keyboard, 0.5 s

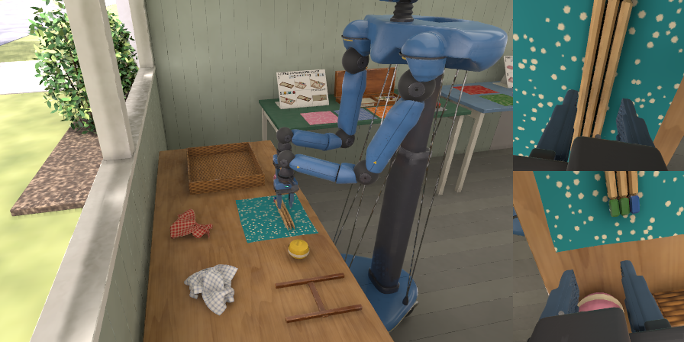R 116 837 1467, 0 100 0, -98 0 -22, 45. L 111 874 1299, -1 100 0, 98 0 20, 42. Base. Camera 929, -1 48 88, 100 2 0

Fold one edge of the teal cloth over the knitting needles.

R> d26 f23 s25 x12 L> d52 s46 x8
